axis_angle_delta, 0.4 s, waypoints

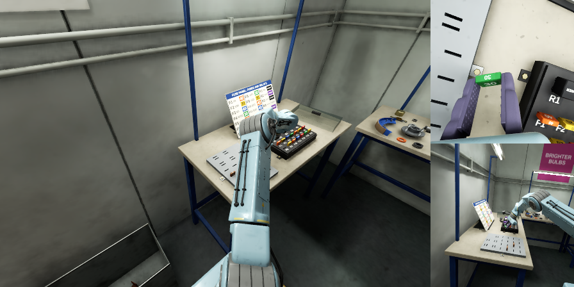R 481 -574 97, 50 6 -86, 49 -84 23, 28. Base. Head -38 38. Camera 7 131 713, 61 -49 -62, -62 -78 0

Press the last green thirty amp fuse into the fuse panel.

position: -6.7 -8.1 0.1; rotation: 0.51 -0.64 -0.57 29.5; gripper: 0.0
base: 0.0 0.0 0.0
